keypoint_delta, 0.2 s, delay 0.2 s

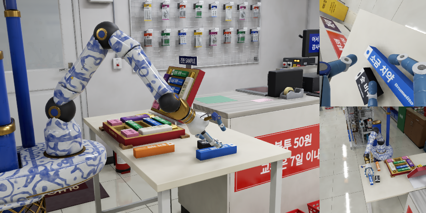R 205 361 1131, 71 63 32, -58 78 -25, 64, tips 0 -40 146, 35 20 147, -35 20 147. Base. Camera 436, -1 20 98, 100 3 0

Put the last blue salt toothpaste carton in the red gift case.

R500512504502496500497503498t500500500i500500500m500500500 B500500500
